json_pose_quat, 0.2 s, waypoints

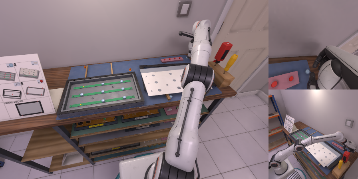R 781 -474 36, 3 -3 -100, 73 -69 4, 8, tips 24 46 155, 25 88 157, 9 62 105, -14 57 93, -30 55 85. Base. Head -11 46. Camera 21 138 538, 68 -14 -72, -20 -98 0
{"arm": {"position": [0.781, -0.474, 0.036], "rotation": [0.018, 0.918, 0.395, 0.007], "gripper": 0.008, "thumb": [0.024, 0.046, 0.155], "index": [0.025, 0.088, 0.157], "middle": [0.009, 0.062, 0.105], "ring": [-0.014, 0.057, 0.093], "little": [-0.030, 0.055, 0.085]}, "base": [0.000, 0.000, 0.000], "head": [-0.200, 0.801]}

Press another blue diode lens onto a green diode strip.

{"arm": {"position": [0.782, -0.473, 0.036], "rotation": [0.021, 0.919, 0.394, 0.010], "index": [0.025, 0.087, 0.157], "middle": [0.009, 0.062, 0.104], "little": [-0.030, 0.055, 0.084]}, "head": [-0.191, 0.793]}
